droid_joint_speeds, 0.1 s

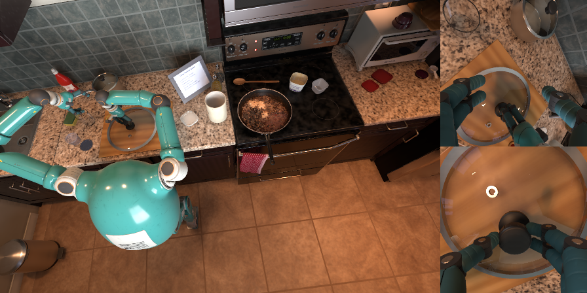R joints 123 25 -77 79 -76 91 -163, 453 94 90, 1 -1 -100, 44 90 0, 33, tips 0 -25 144, 12 23 146, -12 26 146. L joints 158 92 -112 114 -72 70 11, 495 251 255, 50 -16 -85, 64 -60 49, 74, tips 0 46 146, 12 -45 147, -12 -45 147. Torso joints 438. Base. Camera -285 -486 1124, 44 3 -90, -9 -99 -8

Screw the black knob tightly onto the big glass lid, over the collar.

[-0.03, 0.00, -0.01, -0.01, -0.02, -0.02, -0.02, 0.86, 0.000, 0.000, 0.000, 0.000, 0.000, 0.000, 0.000, 0.000, 0.000, 0.00, 0.00, 0.00, 0.00, 0.00, 0.00, 0.00, 0.41, 0.000, 0.000, 0.000, 0.000, 0.000, 0.000, 0.000, 0.000, 0.000, 0.000, 0.000, 0.000, 0.00]
